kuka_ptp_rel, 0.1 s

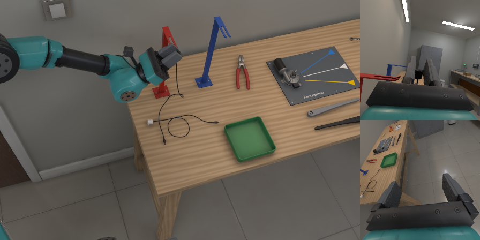R joints 2 6 141 27 -44 153, 486 -373 212, 90 -23 -37, -29 -95 -14, 94. L joints -5 45 84 156 70 0, 813 77 383, 77 -26 58, -33 -94 0, 21. Camera 292 -488 1267, 38 36 -85, 78 -62 8

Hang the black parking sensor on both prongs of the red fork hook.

L: PTP_REL {A1 0.56, A2 0.19, A3 -1.03, A4 -0.63, A5 -0.57, A6 0.81}
L: GRIP(0.4)
